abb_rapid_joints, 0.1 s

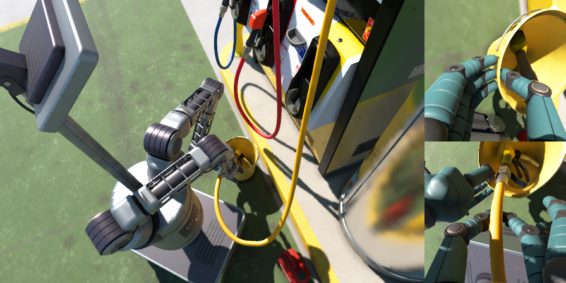R joints -64 107 1 85 86 15 -17, 75 444 392, -35 25 -90, 93 -2 -36, 0, tips 0 -13 231, 37 124 232, 0 9 234, -37 124 232. L joints 92 91 -11 101 155 56 -35, -18 548 247, 18 33 -93, 81 48 33, 1, tips 0 22 231, 37 -7 233, 0 -7 233, -37 -3 233. Torso joints 27. Camera 612 -152 2184, -33 36 -87, 89 43 -16
T_ROB_R: MoveAbsJ [-63.9,107.0,1.1,85.0,86.4,15.2,-17.1], vmax, fine, tool0;
T_ROB_R: g_MoveTo 0.0;
T_ROB_R: Set_thumb [0.0,-12.7,231.1];
T_ROB_R: Set_index [36.8,124.0,232.0];
T_ROB_R: Set_middle [0.0,8.6,234.4];
T_ROB_R: Set_ring [-36.8,123.9,232.2];
T_ROB_L: MoveAbsJ [92.0,90.5,-11.4,101.3,155.3,55.8,-34.9], vmax, fine, tool0;
T_ROB_L: g_MoveTo 0.8;
T_ROB_L: Set_thumb [0.0,22.2,231.2];
T_ROB_L: Set_index [36.8,-7.0,233.0];
T_ROB_L: Set_middle [0.0,-6.9,233.4];
T_ROB_L: Set_ring [-36.8,-2.9,233.0];
Set_torso [26.5];

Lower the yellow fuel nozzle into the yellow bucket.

T_ROB_R: MoveAbsJ [-62.7,108.1,2.7,84.9,89.0,13.6,-21.1], vmax, fine, tool0;
T_ROB_R: Set_thumb [0.0,8.8,220.4];
T_ROB_R: Set_index [36.9,123.8,231.8];
T_ROB_R: Set_middle [0.0,-26.0,215.2];
T_ROB_R: Set_ring [-36.9,124.6,232.4];
T_ROB_L: MoveAbsJ [92.1,90.5,-11.6,101.2,154.6,55.8,-34.8], vmax, fine, tool0;
T_ROB_L: g_MoveTo 0.0;
T_ROB_L: Set_thumb [0.0,12.0,227.3];
T_ROB_L: Set_index [36.9,-2.4,231.1];
T_ROB_L: Set_middle [0.0,-1.9,231.1];
T_ROB_L: Set_ring [-36.9,0.2,232.2];
Set_torso [25.4];
